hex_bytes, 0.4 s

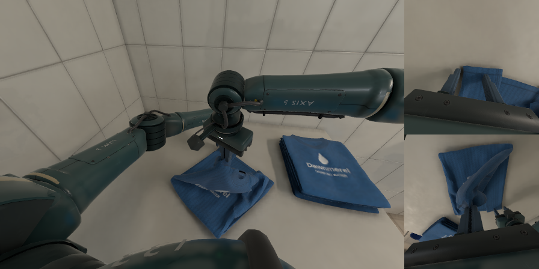R 70 315 279, 12 98 15, -74 -1 67, 3. L 103 513 518, 14 99 10, 72 -3 -69, 50. Base. Head 18 40. Camera 1341, 0 64 77, 100 0 0

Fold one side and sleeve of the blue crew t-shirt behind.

800800800800800800FC57F38088178058047E58C7800800800800800
